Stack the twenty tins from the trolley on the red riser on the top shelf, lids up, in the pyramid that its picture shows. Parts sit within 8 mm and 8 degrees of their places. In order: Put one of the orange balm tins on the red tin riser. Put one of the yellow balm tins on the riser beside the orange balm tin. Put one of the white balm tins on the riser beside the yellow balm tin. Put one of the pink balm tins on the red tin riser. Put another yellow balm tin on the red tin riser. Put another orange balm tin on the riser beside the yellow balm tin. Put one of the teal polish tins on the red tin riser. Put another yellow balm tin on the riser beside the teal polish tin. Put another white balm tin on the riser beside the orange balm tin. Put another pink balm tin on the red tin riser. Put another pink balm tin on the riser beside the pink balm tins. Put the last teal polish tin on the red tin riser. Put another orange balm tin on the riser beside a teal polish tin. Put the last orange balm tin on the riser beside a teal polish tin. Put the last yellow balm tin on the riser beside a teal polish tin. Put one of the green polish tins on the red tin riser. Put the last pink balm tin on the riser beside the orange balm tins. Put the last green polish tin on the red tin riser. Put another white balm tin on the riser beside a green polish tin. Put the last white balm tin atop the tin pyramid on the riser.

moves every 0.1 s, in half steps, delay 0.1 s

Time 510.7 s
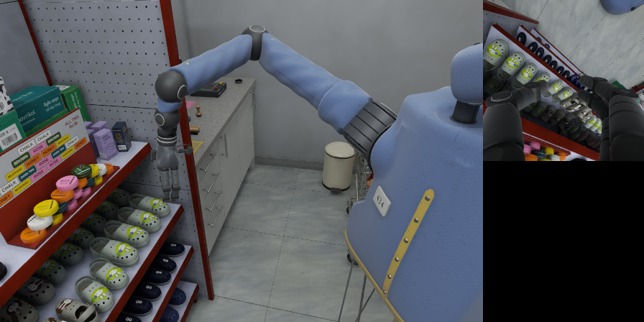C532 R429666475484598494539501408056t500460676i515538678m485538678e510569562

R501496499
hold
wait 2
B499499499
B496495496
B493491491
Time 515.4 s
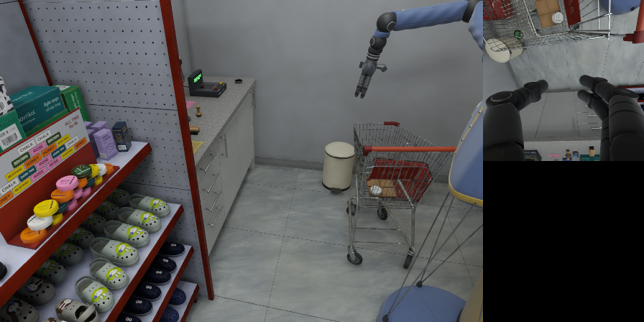C532 R653666678484598508461501408056t500460676i515538678m485538678e772569678

R534532534501494499500t500503500i500498500m500497500
R552550550501490499500t500502500m500498500
R559556560504488499500t500504500i500497500m500497500e552550498
R564566566506486497500t500500501i500501500m500500501
R566568567507484496500i500500501m500500501
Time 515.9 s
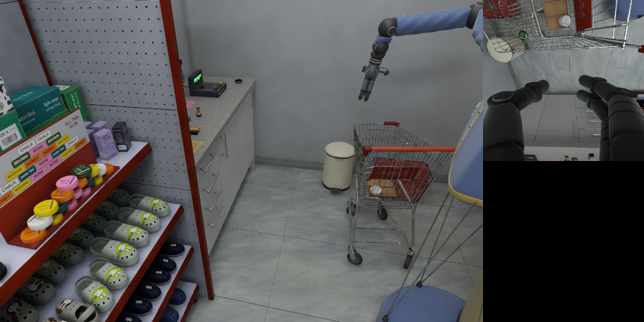C532 R664678690485599508468503405051t500463676i515536678m485536678e784581678

R567572569506482495500t500499500m500501500
R565572570506482495500
R565576570506480495500e539540491
R564578569509480495500e533532491
R561576569509480495500
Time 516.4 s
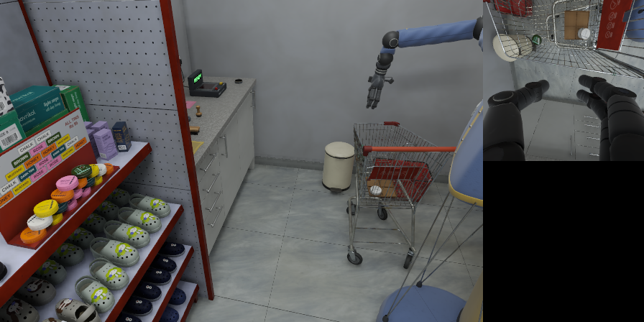C532 R681697707488599509484507402052t500462676i515537678m485537678e794592676

R563580567507478493500
R561582566507478493500
R559586566507478493500
R553588563506480495500
R547590560506480495500e478508509
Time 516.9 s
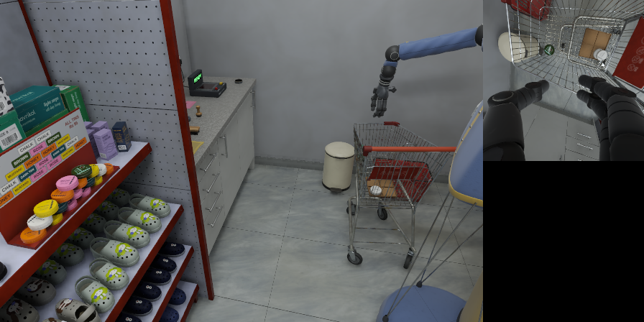C532 R699722726493599511506512401052t500462676i515537679m485537678e798600675

R541598555506478495500e466498513
R531602548507478496500e447500519
R520606539507480496500e436504522
R510604529506482495500e424514524
R501604521504484496500e414522523
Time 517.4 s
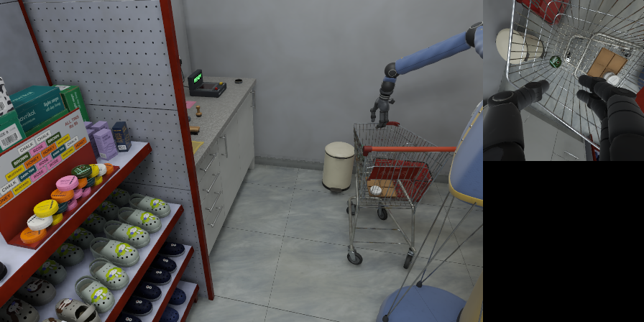C532 R708747739495599513523514404052t500462676i515537679m485537678e788600679

R492604518506484497500
R485604516506484497500
R480598519503486497500
R474600525503488497500
R472600532503492500500
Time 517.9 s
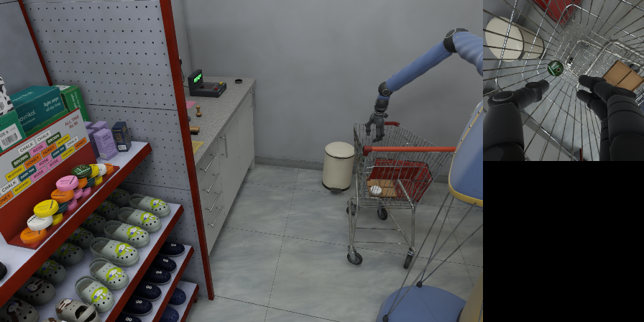C532 R707776746498599515538515408052t500462676i515537679m485537678e765608685

R472598534503494500500e395586499
R476594533e403592492
R476586527
R485572519
R491552511e471580483
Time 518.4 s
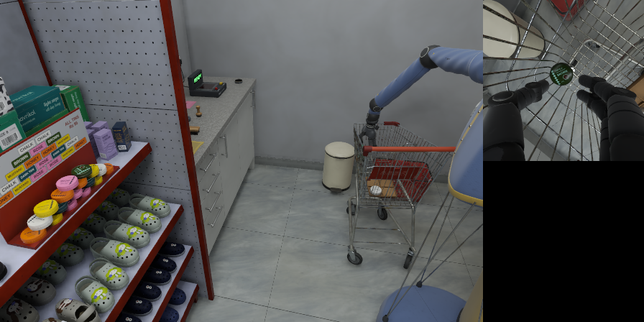C532 R702804756499599516542515410052t500462676i515537679m485537678e739632684

R494526503
R500506497501500501500
R497496497
hold
hold
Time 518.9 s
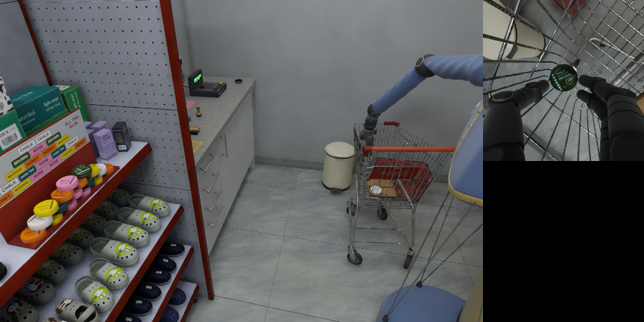C532 R701809758498599516542515410052t500462676i515537679m485537678e738637683

hold
hold
R501494499
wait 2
R501496499
hold
R500504500
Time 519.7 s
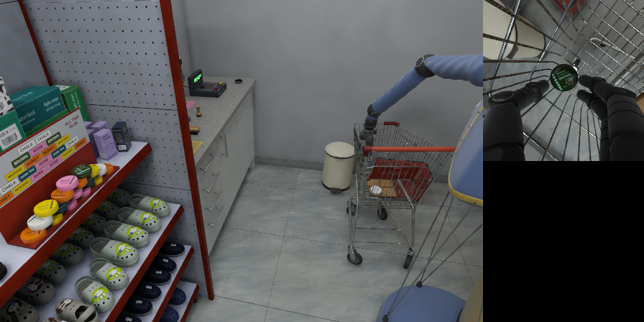C532 R701809758498599516542515410052t500462676i515537679m485537678e738637683

R499520501e489550488
R499532501e488564484
R501530501e488560484
R501518501
R501506499
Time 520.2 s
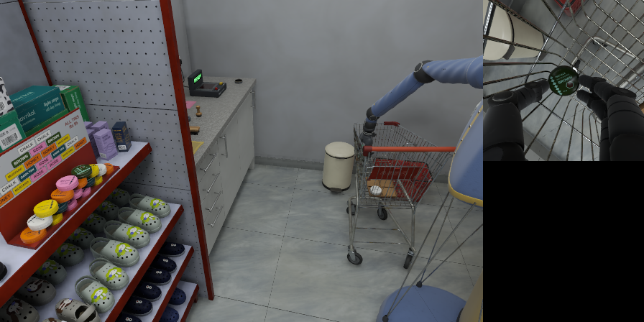C532 R701816759498599516542515410052t500462676i515537679m485537678e737646681

hold
Ri500500499
hold
Rt500504500i500499500m500495500
Ri500500501
Rt500504500m500500499
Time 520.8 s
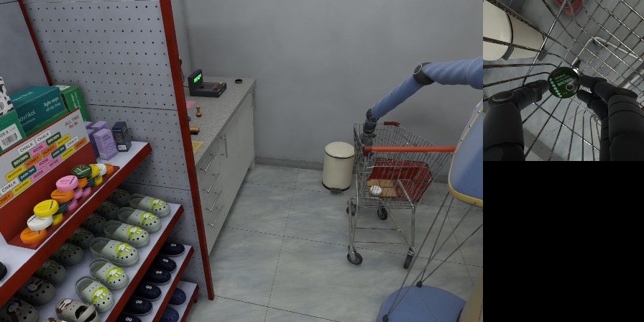C532 R701817759498599516542515410052t500463676i515537678m485537678e737647681

Rt500505500m500501500
Ri500500499
Rt500505500
Rt500505500
hold
Rt500504500
Rt500501500m500499500
Rt500504499i500497500m500496499
Rt500509497i500493499m500492498
Rt500512496i500491498m500490498
hold
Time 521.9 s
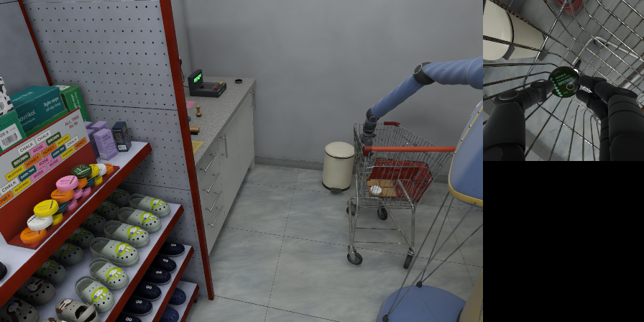C532 R701817759498599516542516410042t500471676i515535678m485535678e737646681

Ri500493499
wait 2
R503478494e508502500
R503458489e528486507
R505430487e549464512
R505410479
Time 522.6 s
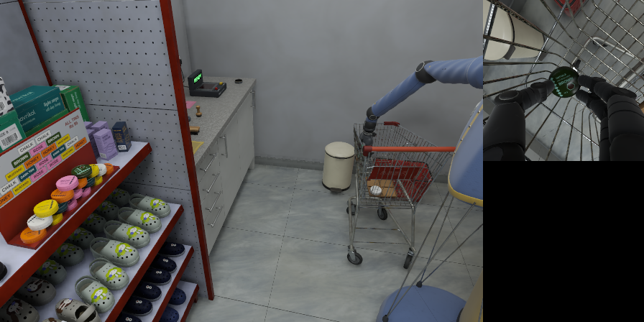C532 R701811758498599516542516411041t500472676i515535678m485535678e745640683

R515392467
R521382453497502500500
R527380450497506500500
R527376453496510501500
R527372461494514503500e588444489
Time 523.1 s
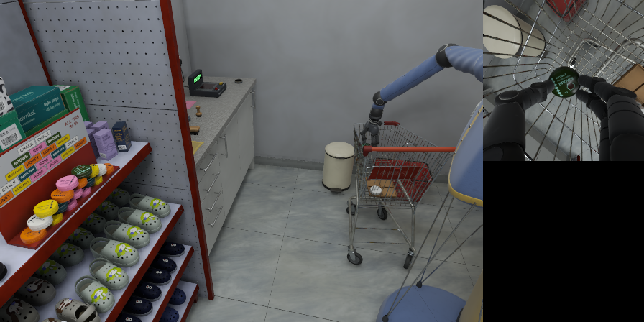C532 R704786749498599517541516410041t500472676i515535678m485535678e765623684

R521370470494518503500e575454487
R512368472494520503500e564458487
R504368472494520503500e556470486
R491370467493522501500
R483376458493524501500
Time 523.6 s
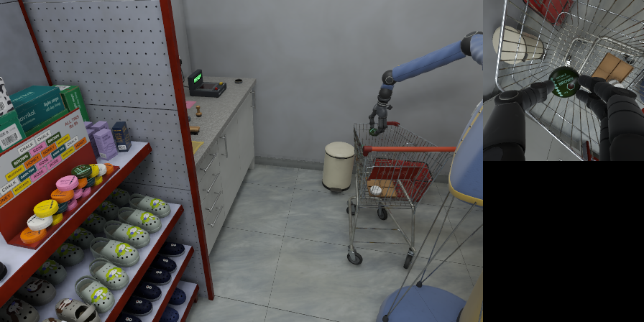C532 R708748740497599514524514404041t500472676i515536678m485535678e792609677

R468380448493524501500
R458386441493524501500
R450392435493526501500
R444398429493526501500
R438402424493526501500e469476510
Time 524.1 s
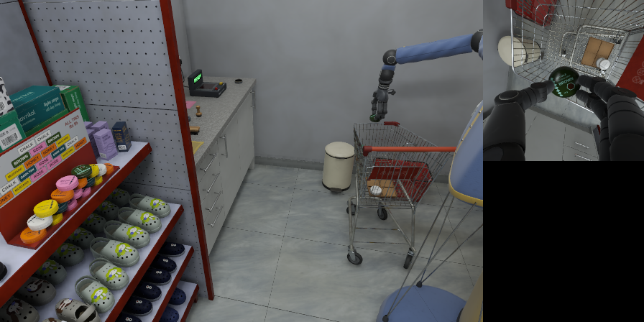C532 R698719726497599510502510401041t500472676i515536678m485535678e796605676

R438406424493524501500e464468511
R433406423493524501500e456470514
R433412423493524501500e453470514
R444428434494520500500e456458511
R454438445494516500500e459454508
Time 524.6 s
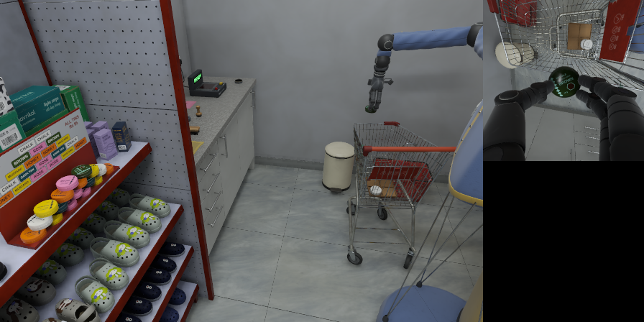C532 R681696707497600507480506402041t500472676i515536678m485535678e786596679

R459444450494516500500e462450506
R451438442494516500500e453442505
R440428430496518501500e443436504
R432420424496518501500e439434502
R433420423494518500500e435438501
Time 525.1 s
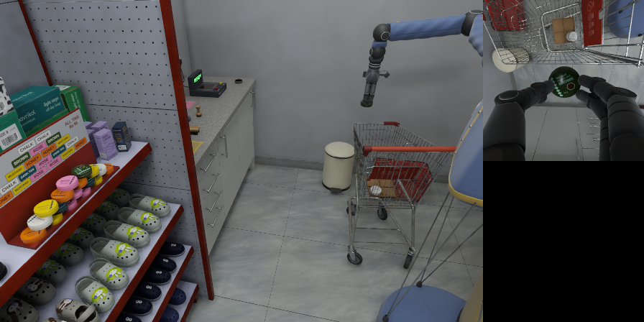C532 R669682694497600504467503406041t500472676i515536678m485535678e777584680

R442432431496514498500e442438497
R451444445497510500500e452440493
R467460462497506500500e472456493
R488480481e489482497
hold
